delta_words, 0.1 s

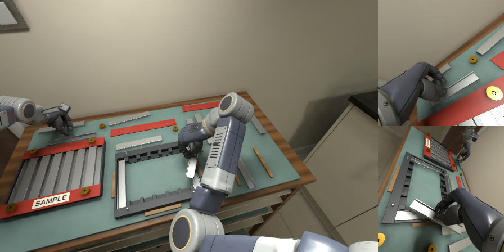R 5 514 361, 0 100 1, -98 0 20, 0, tips 15 40 124, 24 52 126, 7 52 125, -10 43 56, -22 42 51. L -479 536 486, 0 100 -1, 23 -1 -97, 10, tips 15 -34 124, 24 -59 125, 6 -59 125, -10 -40 66, -21 -39 60. Base. Camera 1456, 0 72 69, 100 0 0

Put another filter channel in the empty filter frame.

R left 13 near 11 tipnear 1 ccw 9t500511496i498494498m499494497r500500500l501499501 L right 0 close 1t500500500i500499500m500500500r500500499l501500499 B500500500
